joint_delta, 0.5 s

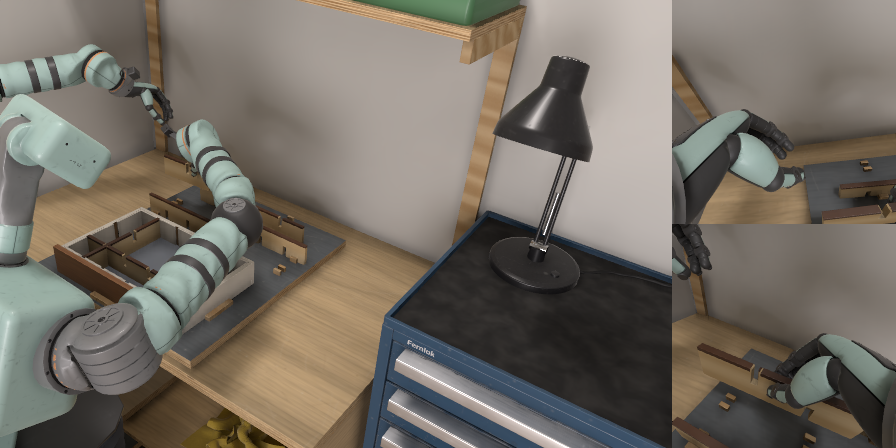R joints 120 22 -74 60 -125 64 -116, 681 170 145, -2 53 -85, 100 3 0, 3, tips 13 31 105, 18 46 106, 3 47 105. L joints 137 84 -104 83 -91 56 -134, 703 303 234, 21 -51 -84, -93 -38 0, 22, tips 13 -22 105, 18 -57 105, 3 -57 105. Torso joints 90. Base. Camera -238 -817 839, 72 46 -52, 58 -81 8

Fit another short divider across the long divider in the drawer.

R549568434705362641770497t502515494i499490496m500496498 L500500500500500500500501t500500500m500500500 B500500500
